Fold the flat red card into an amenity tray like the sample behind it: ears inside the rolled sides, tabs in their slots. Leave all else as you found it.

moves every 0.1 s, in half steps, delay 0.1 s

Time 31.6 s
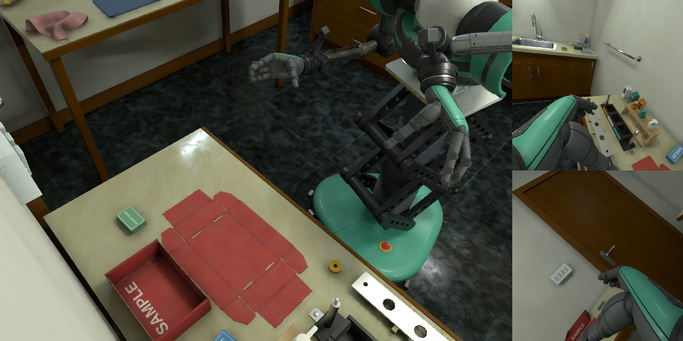C549 R512660472476490403405479525096t515488623i521606624m504606625r487607622l472604602e611686563 L570630370444566449436504577096t515512623i521394624m504394625r487393622l472396602e650574378

hold
B502498503
B509495512
B518489524
B527484537
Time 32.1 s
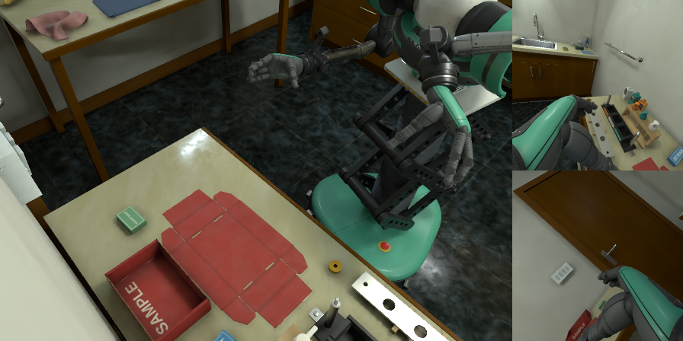C549 R510659468480490403405479522096t515488623i521606624m504606625r487607622l472604602e605686562 L571630369445565448433504575096t515512623i521394624m504394625r487393622l472396602e649574379

B535480546
B541477554
B545475559
B545474561
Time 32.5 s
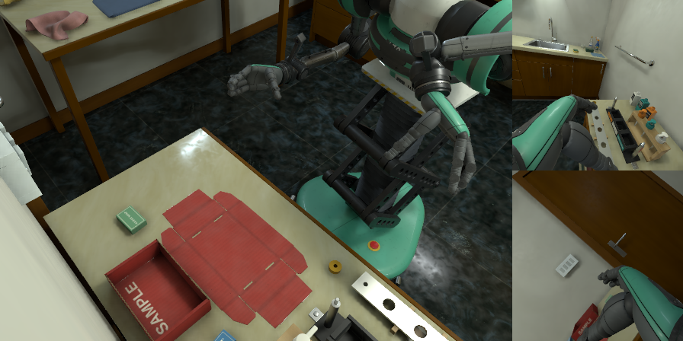C549 R496660452494490401403479508096t515488623i521606624m504606625r487607622l472604602e577686559 L570630363453566441424504564096t515512623i521394624m504394625r487393622l472396602e647574384

B545475560
B541477555
B537480549
B529483540
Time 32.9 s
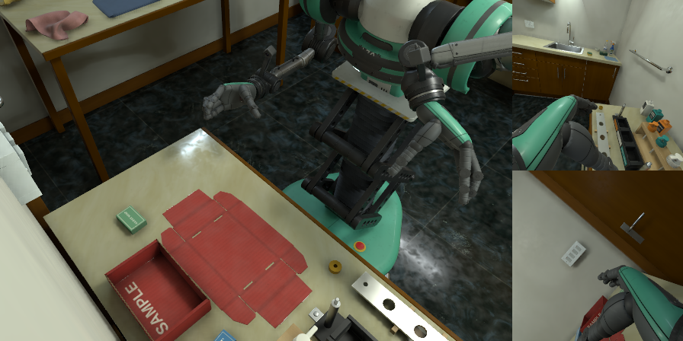C549 R484660433509490401402480493096t515488623i521606624m504606625r487607622l472604602e548686551 L571630356463566434414504552096t515512623i521394624m504394625r487393622l472396602e644574389

B521487529
B511493516
hold
hold
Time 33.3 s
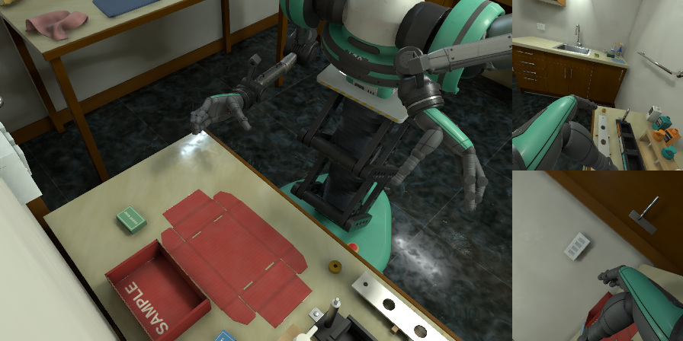C549 R480660425515490402403479487096t515488623i521606624m504606625r487607622l472604602e538686547 L572630353467566432412504547096t515512623i521394624m504394625r487393622l472396602e643574391

hold
hold
hold
hold
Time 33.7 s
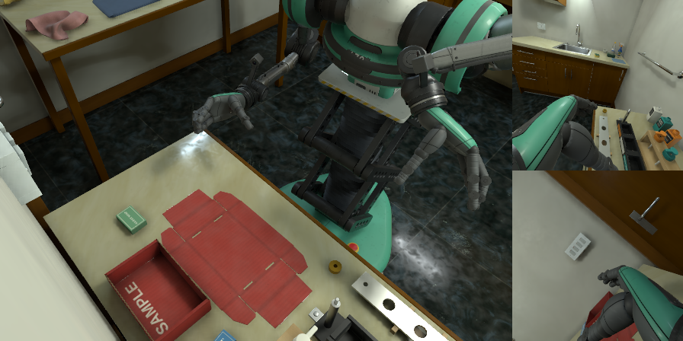C549 R481660425515490402403479488096t515488623i521606624m504606625r487607622l472604602e538686547 L573630353467566432412504547096t515512623i521394624m504394625r487393622l472396602e644574391

L500502500502500501500
L503508499505498507500
L502520501511496513500e513508500
L500530500518496521500e520512501
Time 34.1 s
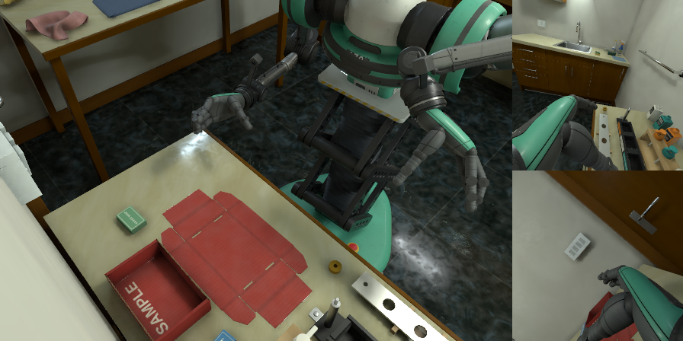C549 R481660425515490402403479488096t515488623i521606624m504606625r487607622l472604602e538686547 L573632353465567434411499546096t515512623i521394624m504394625r487393622l472396602e645575391

L495540502526494529500e527518500
L490548506534490538500e532526499
L485556512540488545500e537534499
L476556519544486554500e542542497
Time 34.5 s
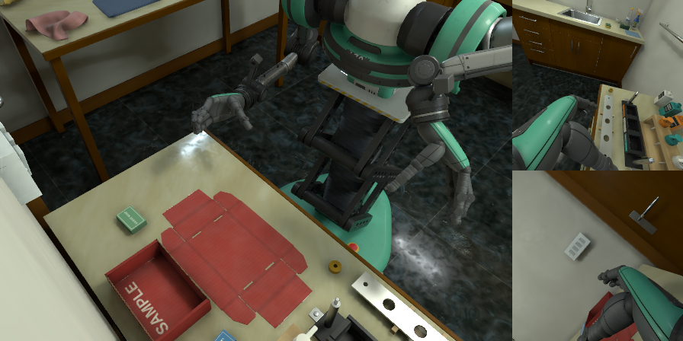C549 R481660425515490402403479488096t515488623i521606624m504606625r487607622l472604602e538686547 L570642355452569447413467537096t515512623i521394624m504394625r487393622l472396602e650579390

R500498500 L464556526551482562500e545550496
L451550533558478571500e545556496
L437540539564474576500e546566494
L423522544568472582500e539572493
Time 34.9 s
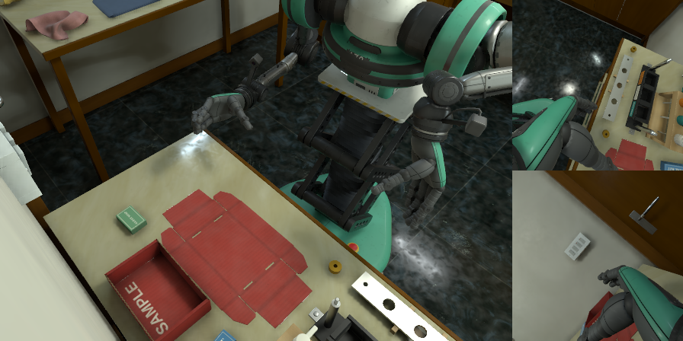C549 R481660425515490402403479488096t515488623i521606624m504606625r487607622l472604602e538685547 L560651361427557462437422503096t515512623i521394624m504394625r487393622l472396602e659590390

L414502544572468587500e535580493
L407480540579464591500e529586492
L405460532585462592500e517592489
L407442519590460592500e511596488
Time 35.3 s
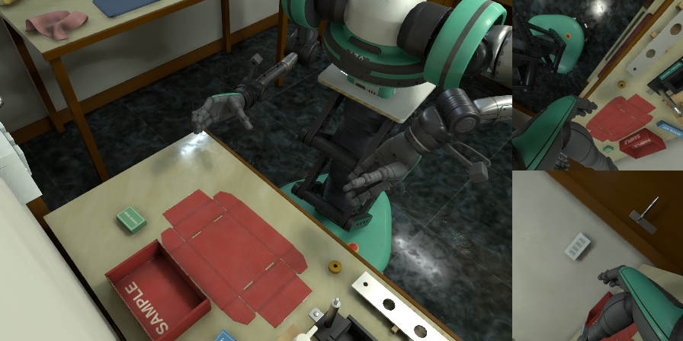C549 R481660425515490402403479488096t515488623i521606624m504606625r487607622l472604602e538686547 L541648369410525464497415448096t515512623i521394624m504394625r487393622l472396602e664606388

L414430505594458589500
L423426492597458586500
L435430478600460581500e475588483
L445440467601462575500
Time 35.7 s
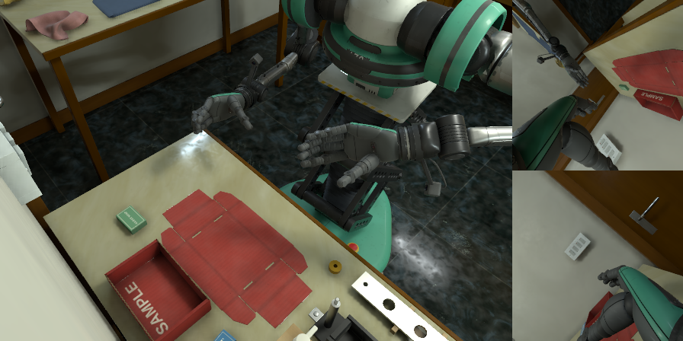C549 R481660425515490402403479488096t515488623i521606624m504606625r487607622l472604602e538685547 L527633367416502446553479418096t515512623i521394624m504394625r487393622l472396602e662625385

L451456459601462566500
L456478459600466559500e447578481
L459498461595468551500e442568481
L460516468591470545500e437562483
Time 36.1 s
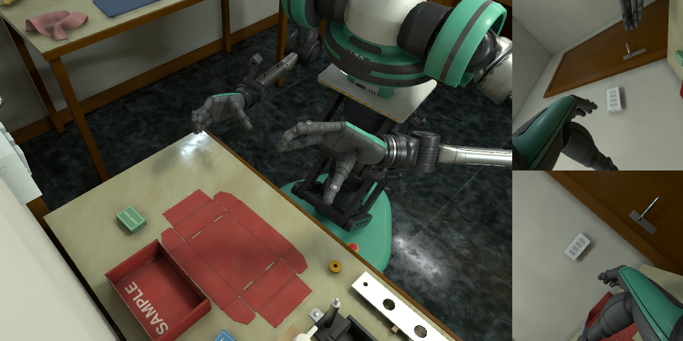C549 R481660425515490402403479488096t515488623i521606624m504606625r487607622l472604602e538685547 L518628358429513431563555446096t515512623i521394624m504394625r487393622l472396602e652639381

L461532480585472535500e434552484
L461544489578474527500e433544486
L463554501571478519500e434536488
L465556511565480513500e438528488
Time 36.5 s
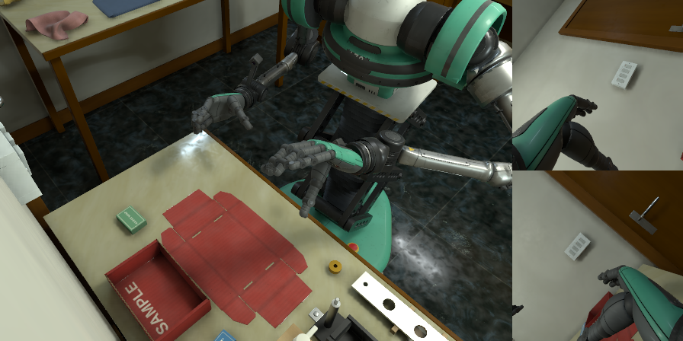C549 R481660425515490402403479488096t515488623i521606624m504606625r487607622l472604602e538686547 L511637355436538433554584497096t515512623i521394624m504394625r487393622l472396602e639648378

L470554518556482509500e444520491
L476550521545482505500e447514493
L479546523538486501500e455510495
L484538523530488500500e462506496
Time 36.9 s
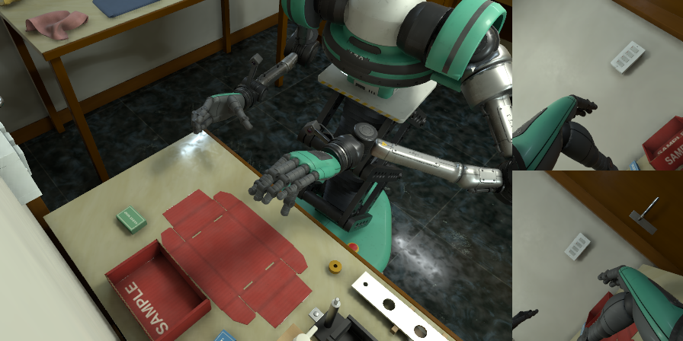C549 R481660425515490402403479488096t515488623i521606624m504606625r487607622l472604602e538686547 L506649360442557442548582532096t515512623i521394624m504394625r487393622l472396602e629652376

L488530519523492499500e471504496
L493520514514494498500e479502498
L496514507510496498500
hold
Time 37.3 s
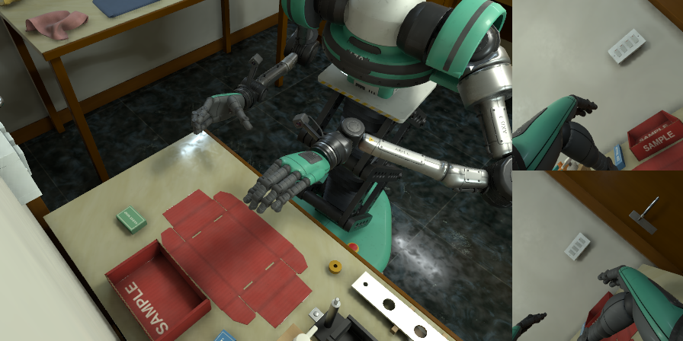C549 R481660425515490402403479488096t515488623i521606624m504606625r487607622l472604602e538686547 L504654363445564447546577544096t515512623i521394624m504394625r487393622l472396602e624653376

hold
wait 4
L502498501
hold
hold
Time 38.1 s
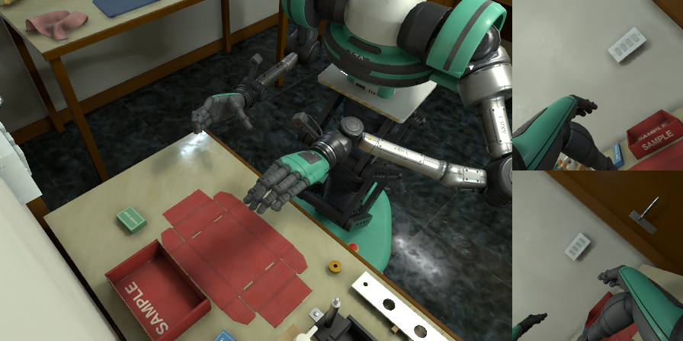C549 R481660425515490402403479488096t515488623i521606624m504606625r487607622l472604602e538686547 L504654363445564447546576545096t515512623i521394624m504394625r487393622l472396602e624653376

hold
Lm500501500
Li498500500m500515500r500508501l500502501
Li496500500m500547485r500538496l502520507
Li495500500m501554465r502562471l505551498
Lm502539454r502551450l507561471
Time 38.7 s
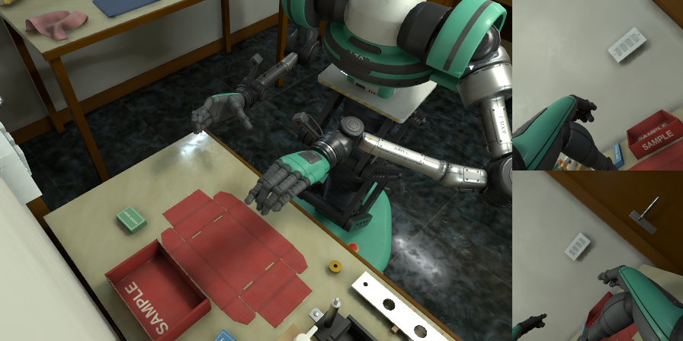C549 R481660425515490402403479488096t515488623i521606624m504606625r487607622l472604602e538686547 L504654363445564447546576545080t515512623i517394624m504441609r487437614l474423609e624653376

Li498500500m502516466r503523453l505539452
Ll502512465
Ll500499484
Lr500500498
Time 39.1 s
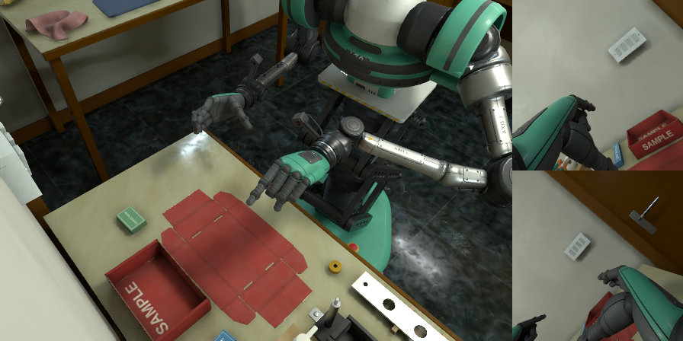C549 R481660425515490402403479488096t515488623i521606624m504606625r487607622l472604602e538686547 L504654363445564447546576545072t515512623i515395624m506457575r490460567l479462563e624653376

R501500489506506501500t500505501i500495501m500494500r500495500l500496502 L500502500501498498500t500495501i500505501r500500499l500499497
R501500467519514503500t500511501i500489501m500489500r500489500l500492504 L498506499504496493500t500489502i500511502
R502498449529518504500t500511501i500488501m500488500r500488500l500493504 L499512497506496488500t500488501i500512501
R502498445537518503500t500512500i500488500m500488500r500488500l500495502 L498514495507496486500t500489499i500513494
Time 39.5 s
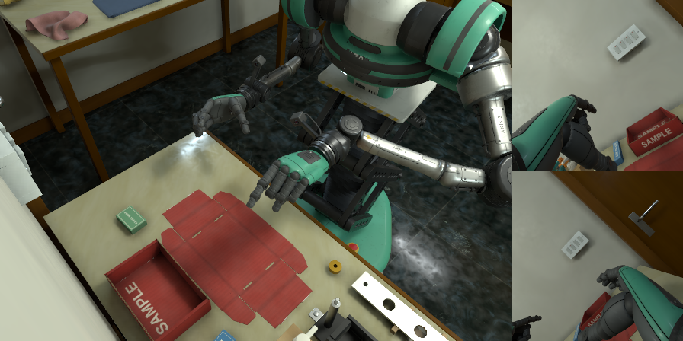C549 R481661420507501400403479493082t515498624i521595626m504596625r488596622l472597606e543688539 L504655363449568448549573547056t515502625i515405626m506457575r490460566l478461560e623653376

R502500445541512503500t500512500i500489500m500488500r500488500l501494503e491520430 L498514495507494486500t500490493i500511489
R501502446541504503500t500512500i500489500m500488500r500488500l501492503e439516448 L497512496507494486500t500489487i501511483
R499502450541496503500t500512500i500489500m500488500r500488500l500488502e392510464 L496512498507496486500t501490484i501510488
R498506452542492501500t500511500i500488500m500488500r500488500l500486501e371500467 L495514497506496488500t501490488i501509494
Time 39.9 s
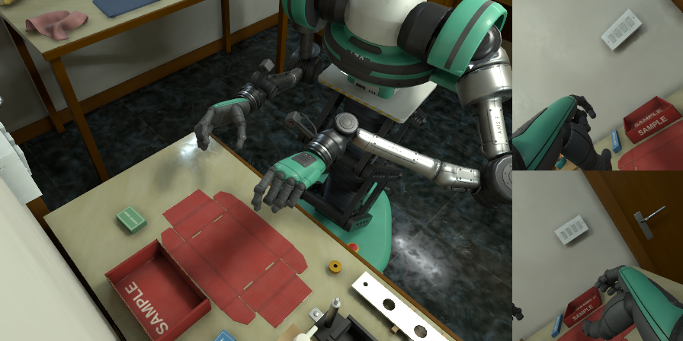C549 R481662409503529404403479491052t515513624i521580626m504580625r488581622l473587609e534692527 L504658362457575450554566553033t516487612i516422609m506457575r490460566l478461560e619652375

R497506453540488501500t500510500i500488500m500488500r500488500l500489500e377492459 L495514497508494488500t500495494i500503499
R496508455538482501500t500509500i500487500m500488500r500488500l500490500 L495514497509494487500t500497498i500503500
R498510456534476500500t500509500i500488500m500488500r500488500l500489500 L496514495509496487500
R499510459531472500500t500510500i500493500m500494500r500494500l500489500 L496514495509496487500t500494499i501506498m500500498r500500498l501500498
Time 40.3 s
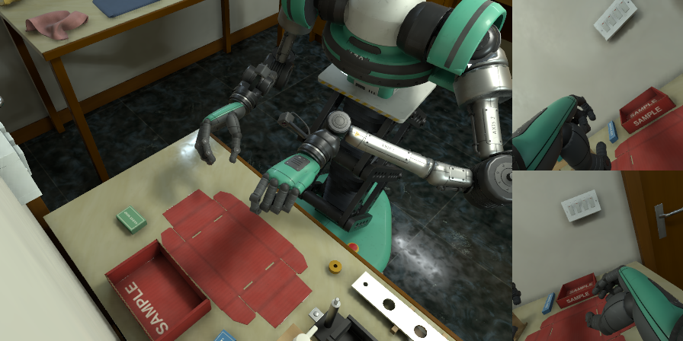C549 R481665400513552416405482474024t515525625i521564626m504565626r487565622l473571610e512689519 L503662361466581453557558558024t516481606i517427608m506457575r490460566l478461560e615652375

R500512462528468503500t500504500m500499500r500496500l500495500 L494514495508496488500t500498500i500501500m500499500r500500499l501500500
R501512462523464503500t501507498i500495498m500497499l500495500 L493514496508496488500t500495500i500504499m500500499r500500499l500500499
R502514465519462503500t500501500i500499500m500498500 L491516495511496488500t500501501i499497501m500500501r500500501l500500501
R500514469515462506500t500504499i500498499m500499499 L493516496511496488500t500501500
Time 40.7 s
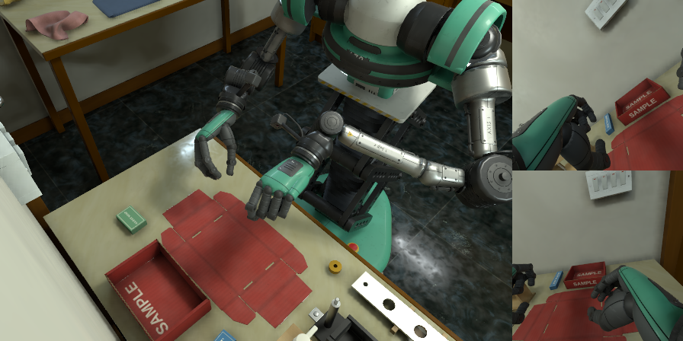C549 R482668393530566431414487450012t516532624i521559625m504561625r488561622l472563610e498683512 L502665360474587458560549564019t516477606i517431607m506457574r490460565l479461559e611652375

R501516471510460507500t501513496i500494498m500497499 L491516495511496488500
R502516474506460510500t500501500i500501500m500499500 L491516495510496489500i500499500e479492498
R504516475502460510500t500505499i500498500m500498500 L489516494510498489500
R505516478498460512500t499494503i500504502m500501501 L489516494510498489500
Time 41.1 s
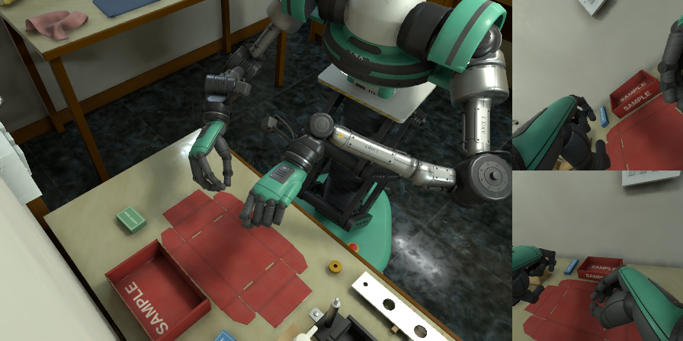C549 R483672388543572446432486428005t516538623i521557625m504559625r488561622l472563609e489677509 L500669360482592464562539568022t516479606i517427608m506457574r490460566l479461560e607651375

R504516479495460513500t499496502i500503501 L489516494513498489500
R505516482493462514500 L488518496513498489500
R506516485490464515500 L488520494512498490500
R507516486488466519500 L485520494512498490500
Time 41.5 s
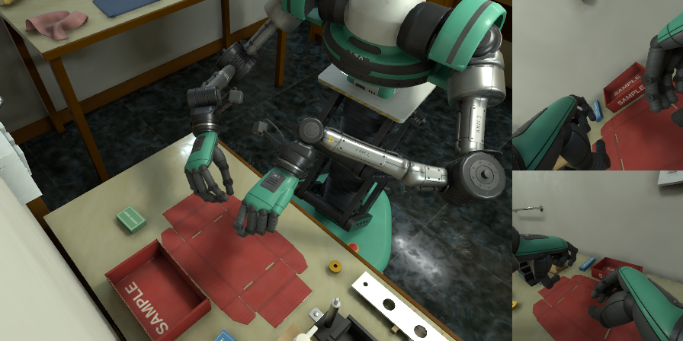C549 R484675385549575455455477413011t515534625i521560626m504560625r488561622l472563609e485673507 L498673359490595472563528572022t516479606i517427608m506457574r490460566l479461560e602651376

R506516488487466520500 L486518493512500490500
R506516489484466521500 L485518494512500490500
R505516491482468522500 L486520493514500491500
R506514492481470524500 L482522495514502491500
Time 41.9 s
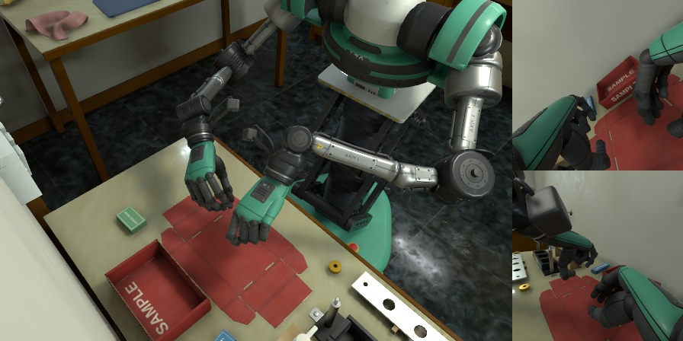C549 R485679382548577458481463409011t515534625i521560626m504560625r488561622l472563609e484672504 L496677358497598480565517574022t516479606i517427608m506457574r490460566l479461560e597651377

R508514493481472524500 L483522494513502493500
R507514495479472523500 L480522494514502494500
R507514495478474525500 L481522493514502494500
R506514497477476527500 L479522493513504496500
